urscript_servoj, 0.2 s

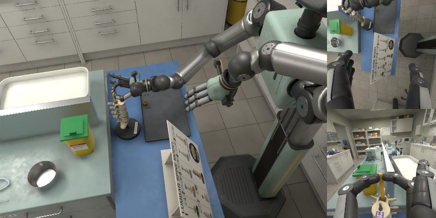R joints 30 28 -52 91 33 -26 123, 764 -152 319, 100 7 -3, 7 -100 0, 3, tips 0 -12 129, 23 88 141, 0 8 131, -23 84 143. L joints 1 143 33 138 -33 38 -172, 394 147 541, 25 -26 -93, -97 -4 -25, 126, tips 0 76 145, 23 -74 147, 0 -74 147, -23 -74 147. Torso joints 934. Base. Camera 572 718 1274, -3 -61 -79, -99 10 -4
servoj([0.5255, 0.4860, -0.9144, 1.5898, 0.5758, -0.4619, 2.1382]) # right
rq_move(248) # right
set_thumb([0.000, -0.012, 0.129]) # right
set_index([0.023, 0.088, 0.141]) # right
set_middle([0.000, 0.008, 0.131]) # right
set_ring([-0.023, 0.084, 0.143]) # right
servoj([0.0211, 2.4926, 0.5845, 2.4005, -0.5784, 0.6580, -3.0057]) # left
rq_move(0) # left
set_thumb([0.000, 0.076, 0.145]) # left
set_index([0.023, -0.074, 0.147]) # left
set_middle([0.000, -0.074, 0.147]) # left
set_ring([-0.023, -0.074, 0.147]) # left
set_torso([0.934])
set_base([0.000, 0.000, 0.0000])

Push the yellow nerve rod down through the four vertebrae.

servoj([0.5129, 0.4693, -0.9294, 1.5359, 0.5903, -0.4134, 2.1496]) # right
rq_move(255) # right
set_thumb([0.000, -0.007, 0.125]) # right
set_index([0.023, 0.089, 0.140]) # right
set_middle([0.000, -0.001, 0.126]) # right
set_ring([-0.023, 0.089, 0.140]) # right
servoj([0.0216, 2.4926, 0.5846, 2.4002, -0.5785, 0.6590, -3.0058]) # left
set_base([0.000, 0.000, 0.0002])
